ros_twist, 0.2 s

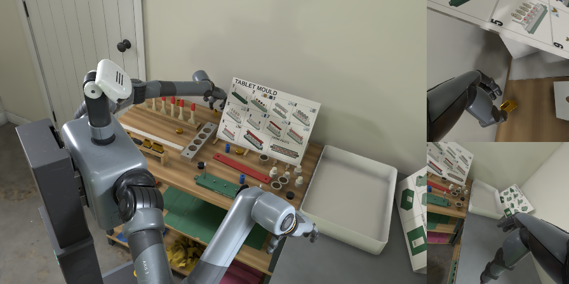R 355 -491 336, 0 0 -100, 100 0 0, 96, tips 17 -13 122, 29 106 123, 6 107 125, -18 107 121. L 766 424 57, 6 23 -97, -97 26 0, 34, tips 17 -21 123, 26 -72 125, 6 -72 125, -13 -40 66. Base. Camera -174 -837 1161, 45 61 -65, 83 -55 7

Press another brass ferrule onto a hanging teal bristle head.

right_twist: {linear: {x: 0.000, y: 0.000, z: 0.000}, angular: {x: 0.00, y: 0.00, z: 0.00}}
right_gripper: {position: 0.096}
right_thumb: {thumb_x: 0.000, thumb_y: 0.000, thumb_z: 0.000}
right_index: {index_x: 0.000, index_y: 0.000, index_z: 0.000}
right_middle: {middle_x: 0.000, middle_y: 0.000, middle_z: 0.000}
right_ring: {ring_x: 0.000, ring_y: 0.000, ring_z: 0.000}
left_twist: {linear: {x: 0.001, y: 0.000, z: -0.007}, angular: {x: 0.00, y: 0.00, z: 0.00}}
left_gripper: {position: 0.035}
left_thumb: {thumb_x: 0.000, thumb_y: 0.000, thumb_z: 0.000}
left_index: {index_x: 0.000, index_y: 0.000, index_z: 0.000}
left_middle: {middle_x: 0.000, middle_y: 0.000, middle_z: 0.000}
left_ring: {ring_x: 0.000, ring_y: 0.000, ring_z: 0.000}
cmd_vel: {linear: {x: 0.000, y: 0.000}, angular: {z: 0.00}}
